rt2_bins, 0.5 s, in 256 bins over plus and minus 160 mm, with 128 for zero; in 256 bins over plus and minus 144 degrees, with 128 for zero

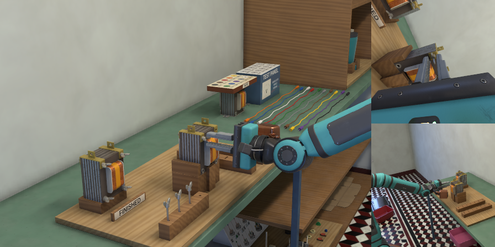R 718 182 182, 99 15 0, 1 -8 100, 17. Base. Camera -61 1214 653, 61 -73 -31, -77 -64 -3

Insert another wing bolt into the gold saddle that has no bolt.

0 106 131 128 117 130 131 217 128 128 128
